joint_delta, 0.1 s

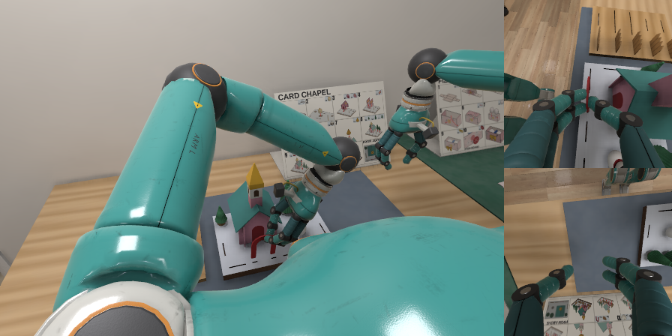R joints 92 87 -76 109 103 -87 -46, 426 -336 1022, 0 0 -100, 3 100 0, 42, tips 0 -30 145, 12 29 147, -12 29 147. L joints 119 14 -103 94 -70 94 97, 338 24 940, 1 58 -82, 100 3 3, 0, tips 0 7 145, 12 -8 146, -12 -8 147. Torso joints 478. Base. Camera -69 156 1429, 80 -18 -58, -24 -97 -3

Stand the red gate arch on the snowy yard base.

R500501500500500500500501t500500500i500500500m500500500 L494495496498494494503500t500485492i500511495m500513494
